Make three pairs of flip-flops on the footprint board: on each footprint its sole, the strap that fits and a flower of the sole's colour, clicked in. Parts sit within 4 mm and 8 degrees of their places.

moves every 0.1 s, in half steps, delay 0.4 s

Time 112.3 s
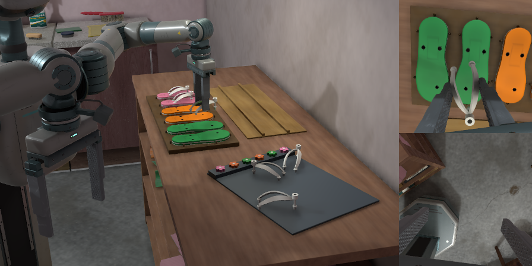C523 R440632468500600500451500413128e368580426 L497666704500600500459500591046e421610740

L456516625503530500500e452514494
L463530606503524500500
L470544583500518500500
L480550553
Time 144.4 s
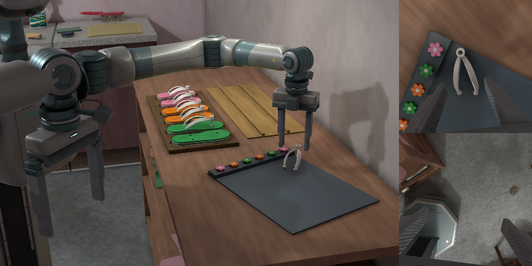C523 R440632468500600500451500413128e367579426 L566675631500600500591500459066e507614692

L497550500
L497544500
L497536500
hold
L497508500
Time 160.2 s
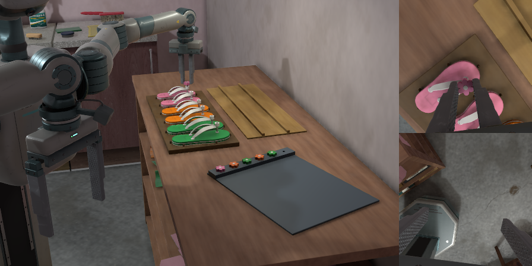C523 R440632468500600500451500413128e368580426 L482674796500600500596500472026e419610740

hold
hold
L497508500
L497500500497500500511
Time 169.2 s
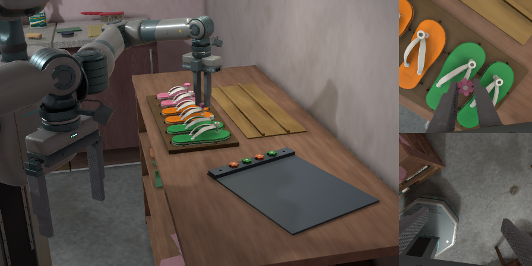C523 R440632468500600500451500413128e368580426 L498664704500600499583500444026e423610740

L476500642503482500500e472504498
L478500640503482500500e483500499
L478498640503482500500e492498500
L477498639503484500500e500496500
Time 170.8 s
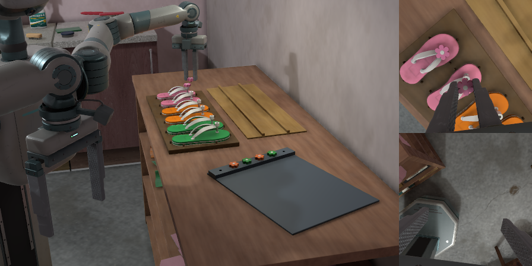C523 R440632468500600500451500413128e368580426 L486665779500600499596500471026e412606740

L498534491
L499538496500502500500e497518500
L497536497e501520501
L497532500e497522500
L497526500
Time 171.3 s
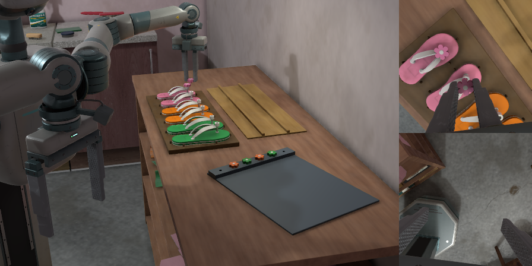C523 R440632468500600500451500413128e368579426 L486666778500600500596500471026e411607740

L497524500
L497524500
L499524499
hold
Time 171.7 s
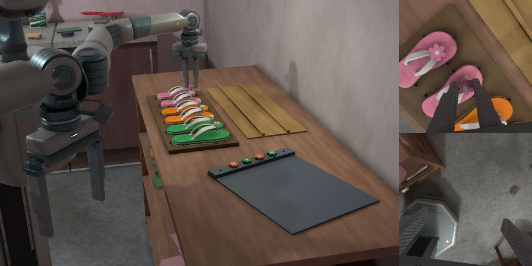C523 R441632468500600500451500413128e368580426 L487673778500600500596500470026e411610740

hold
L497518500
hold
hold
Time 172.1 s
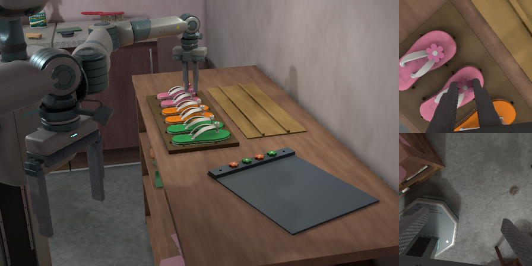C523 R440632467500600500451500413128e368580426 L486676778500600500596500470026e411611740

L497508500
L497502500500500500511
L497500500
hold
L497494500
hold
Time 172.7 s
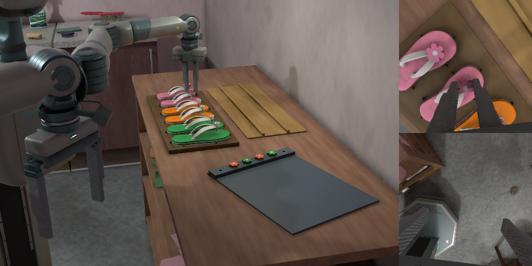C523 R440632467500600500451500413128e368580426 L486676778500600500596500470026e411611740

hold
hold
hold
L500478494
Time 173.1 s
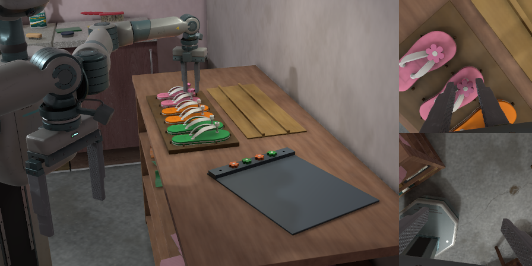C523 R441632468500600500451500413128e368580426 L486676778500600500596500470037e410611740

L502460487
L514450461
L522454432e503488500
L537468400500498500500e508496500
L542480382500498500504e511500501
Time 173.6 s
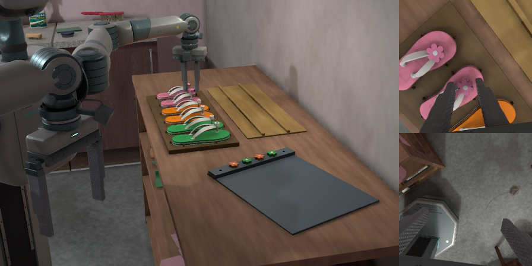C523 R440632468500600500451500413128e368580426 L486676778500600500596500470037e410611740

L548490371e525500501
L547494367497498500500e531504502
L549496365497496500500
L549498365
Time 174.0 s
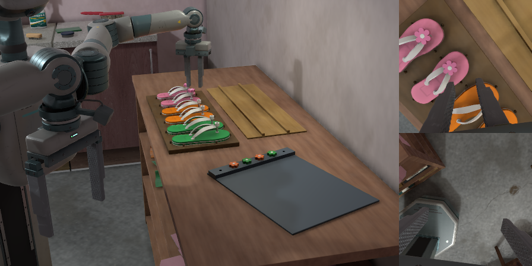C523 R440632468500600500451500413128e368580426 L491668766500600501596500471040e410608740

L549498365
L549498365499498499500e567504497
L549498365e571508496
L547498367499498499500e581510492
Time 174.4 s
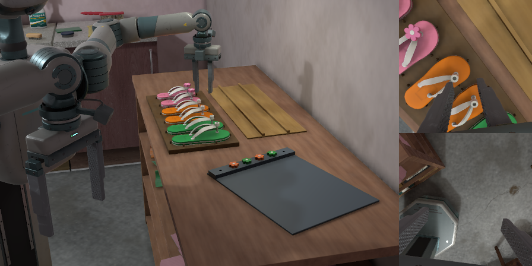C523 R440632468500600500451500413128e368579426 L500667744500600501596500473041e415608740

L547498367497498500500
L549498368497496500500
L550498367
L549498365
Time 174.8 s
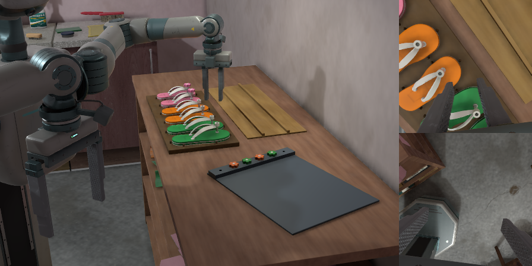C523 R440632468500600500451500413128e368580426 L509667721500600501596500474041e425608740

L549498365500498500500
L547498367
L547496367500498500500
L549496365499498499500
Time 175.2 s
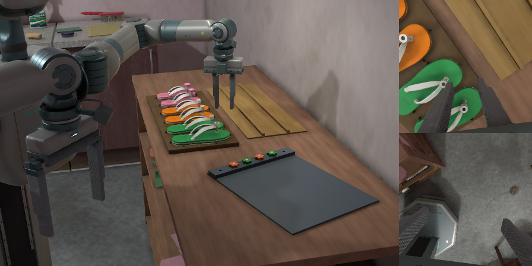C523 R440632468500600500451500413128e368579426 L517667702500600500597500475041e440608738

L549498365499498499500
L550500367499498499500
L547506370
L547514375499496499500
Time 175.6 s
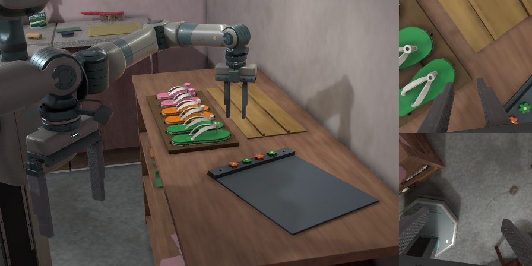C523 R441632468500600500451500413128e368579426 L526667679500600501597501476041e460609731

L539528393
L530540414
L517546444
L509544471
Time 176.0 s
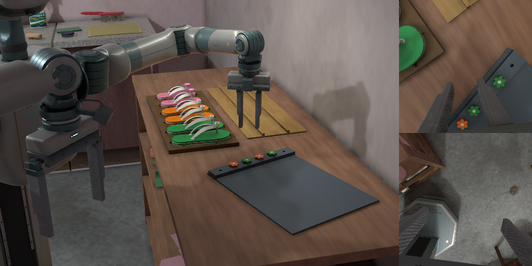C523 R440632468500600500451500413128e368579426 L535667657500600501597500478041e480611720

L502528490
L499514499
hold
hold
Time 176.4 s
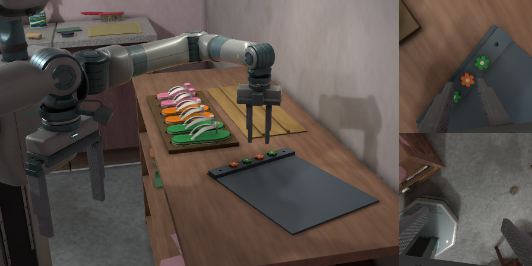C523 R441632468500600500451500413128e368579426 L541675640500600500598500479041e492614710

hold
L499510499500502500500
L499524499e504500496
L499536499
L500540500500502500500
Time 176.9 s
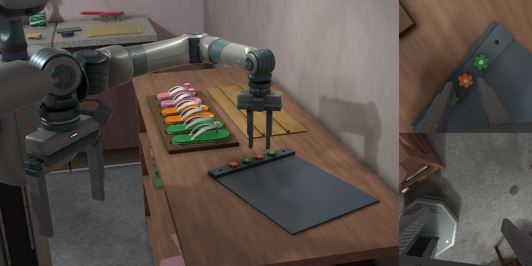C523 R440632468500600500451500413128e368579426 L541678640500600500598500479041e493615709

L499536501
L499528501
L497516500
L497506500
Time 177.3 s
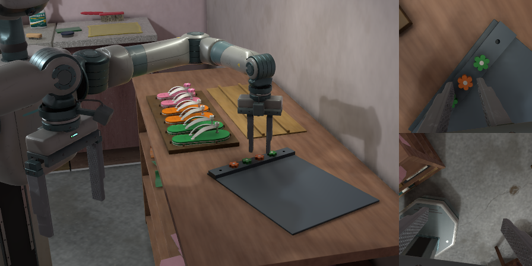C523 R440632468500600500451500413128e368579426 L542681639500600500598500478041e493615709

hold
L497498500500500500460
hold
hold
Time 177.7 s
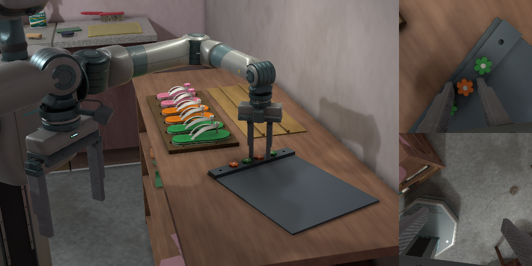C523 R440632468500600500451500413128e368579426 L542687640500600500597500477041e493616709

hold
hold
hold
L499474501
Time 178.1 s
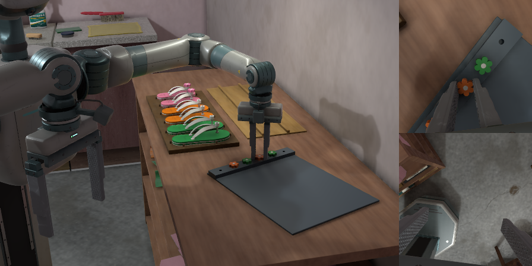C523 R440632468500600500451500413128e368579426 L541687640500600500597500477026e493616709

L497446503
L492412515
L485396532
L473400559500502500500
L461416586
L451444608
L448466622
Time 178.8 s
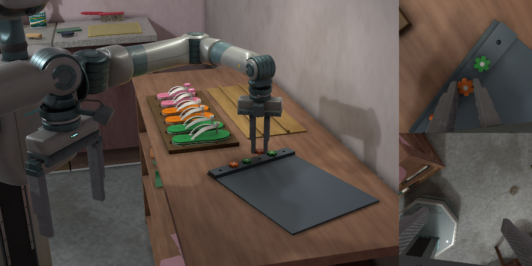C523 R441632468500600500451500413128e368579426 L541680640500600500597500477026e492615710

L445486627501502501500e397492571
L443494629e391498568
L443498629501504501500
L444498630
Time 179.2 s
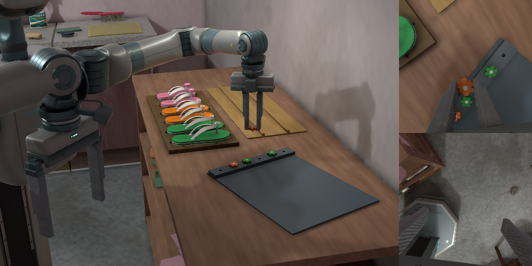C523 R440632468500600500451500413128e368579426 L536665653501600500597499477026e483611718

L443498631
L443498631500502500500
L443498629e388498533
L443498629500502500500e397504525
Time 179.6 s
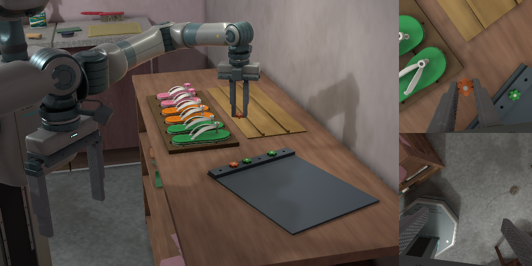C523 R440632468500600500451500413128e368580426 L527664674500600500597500475026e464610730

L443498629
L444498630503502500500
L444498630
L444498630503504500500e420500507
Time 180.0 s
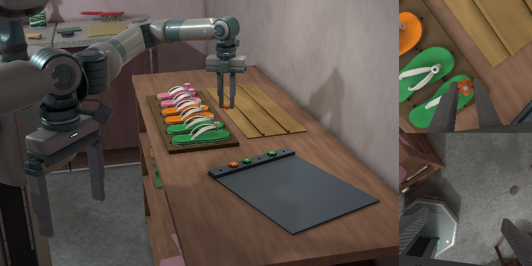C523 R440632468500600500451500413128e368580426 L517664696500600499597500474026e443609737

L443498629e426506504
L445498624
L450498612500502500500
L455498597e455468497
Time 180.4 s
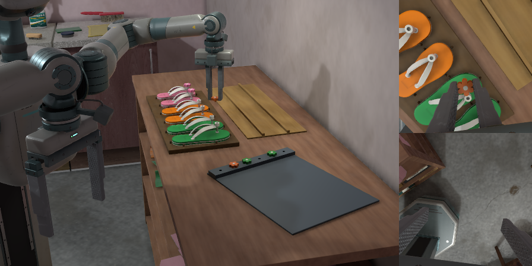C523 R440632468500600500451500413128e368580426 L509664715500600499596500473026e427609740

L466496576e468464497
L474496555e476472497
L485496532e492492500
hold
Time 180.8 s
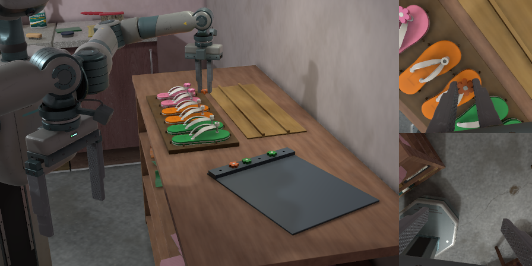C523 R440632468500600500451500413128e368580426 L499664739500600499596500471026e415609740

hold
L497498500
hold
hold
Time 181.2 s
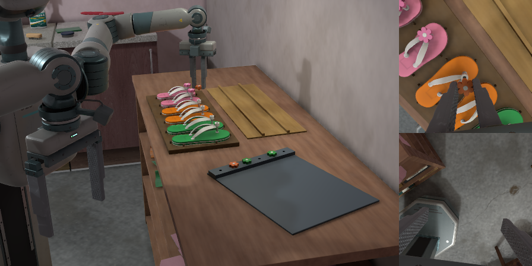C523 R440632468500600500451500413128e368580426 L495664749500600499596500471026e411605740

hold
L497510494
L498522491
L498534491
L497538497
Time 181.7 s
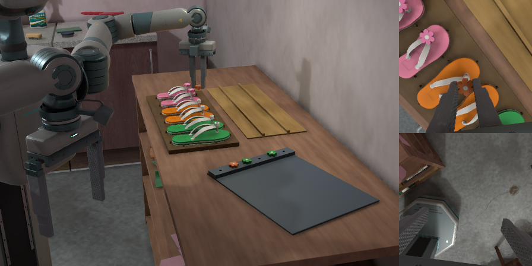C523 R440632468500600500451500413128e368579426 L494664751500600500596500471026e411605740

L499538499
L497534500
L499528499
L497524500e497512500
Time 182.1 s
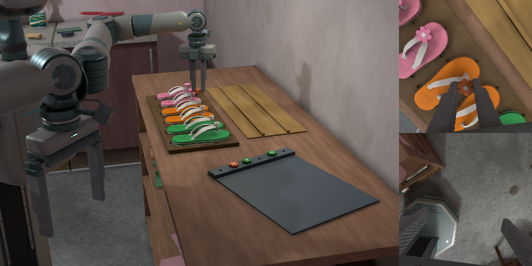C523 R440632468500600500451500413128e368579426 L494668749500600500596500471026e410606740

L497522500e497514500
L497522500
L497518500
hold
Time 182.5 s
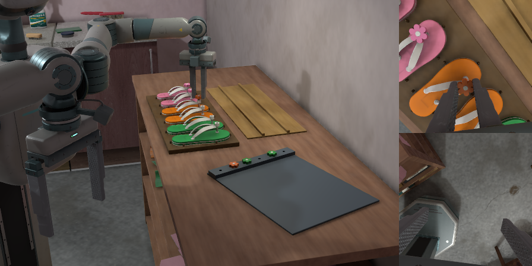C523 R440632468500600500451500413128e368579426 L494673749500600500596500471026e410607740

hold
hold
hold
L497508500
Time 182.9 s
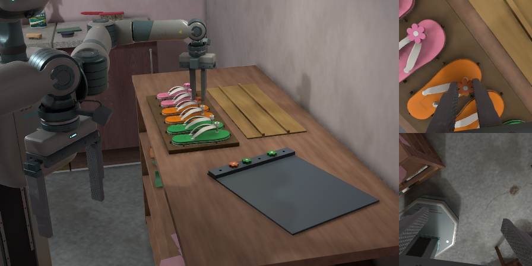C523 R440632467500600500451500413128e368580426 L494675749500600500596500471026e410608740

L497500500500502500511
hold
L497496500500500500500
hold
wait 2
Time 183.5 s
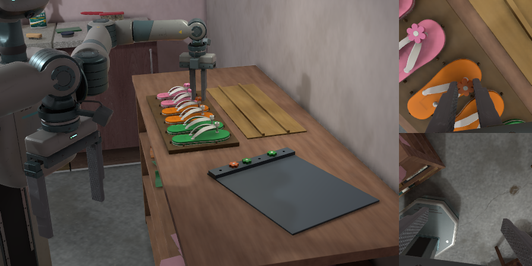C523 R440632467500600500451500413128e368580426 L494676749500600500596500471037e410608740

hold
L499480496
L502462487
L507452459e508492500
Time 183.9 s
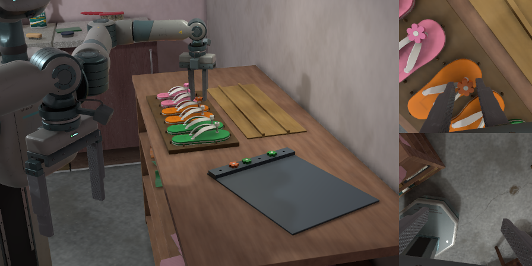C523 R440632468500600500451500413128e368580426 L494676749500600500596500471037e410608740

L514456429
L520468396
L523482375500500500504
L523490364e541500501
